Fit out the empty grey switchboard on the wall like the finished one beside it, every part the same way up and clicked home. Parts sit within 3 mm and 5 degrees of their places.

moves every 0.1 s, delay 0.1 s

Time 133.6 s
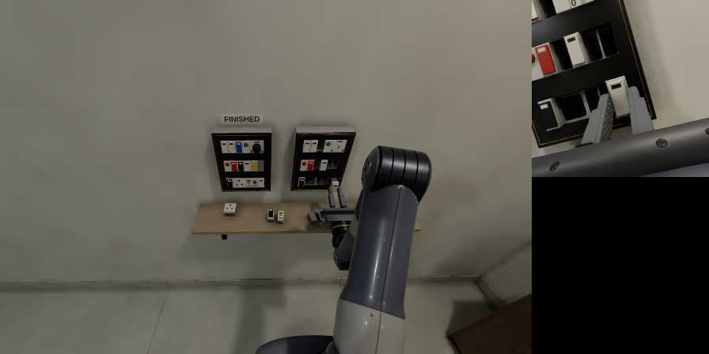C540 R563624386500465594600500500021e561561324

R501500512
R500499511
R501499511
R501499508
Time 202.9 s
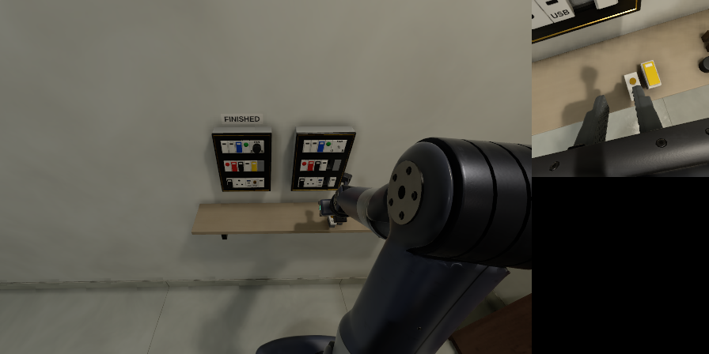C540 R560640372508584554600492497031e543532281

R508511497481500505500
R507512498483499504500
R507513499485500503500
R506515501488500502500
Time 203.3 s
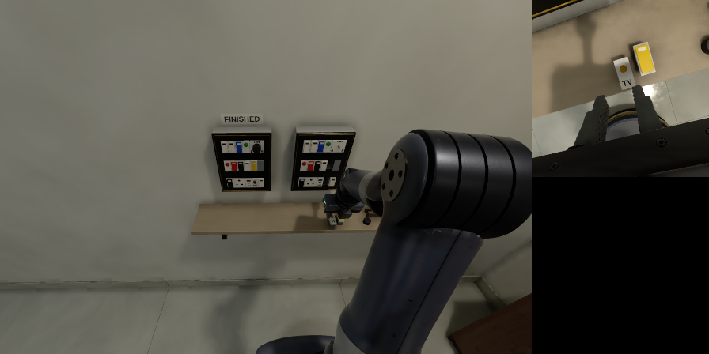C540 R563645371502595530600498499031e546535290

R505516503492500500500
R503511502496500500500
hold
hold
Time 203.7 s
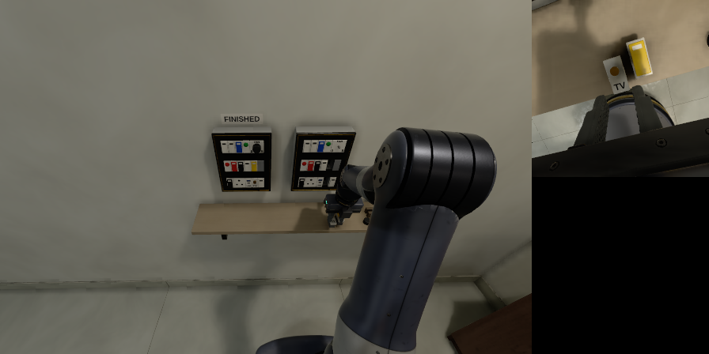C540 R565651371500599517600500499031e549539299

hold
R500505500
R501511500
R501514499
